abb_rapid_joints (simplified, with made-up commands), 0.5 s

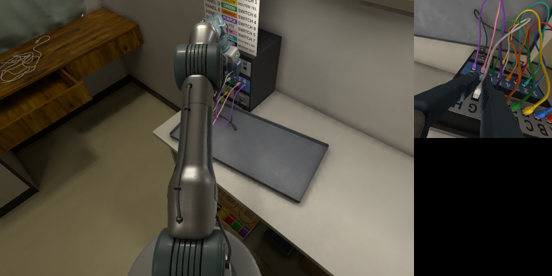R joints -40 59 51 -19 56 48, 683 465 989, 36 -5 -93, -1 100 -6, 10. Torso joints 221. Base. Camera -10 -149 1681, 40 49 -77, 70 -71 -9
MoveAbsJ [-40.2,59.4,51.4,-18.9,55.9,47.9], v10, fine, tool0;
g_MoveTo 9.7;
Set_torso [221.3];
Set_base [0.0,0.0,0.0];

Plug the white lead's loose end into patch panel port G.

MoveAbsJ [-39.8,60.7,48.7,-18.5,57.0,46.9], v30, fine, tool0;
g_MoveTo 0.0;
Set_base [0.1,0.0,0.0];
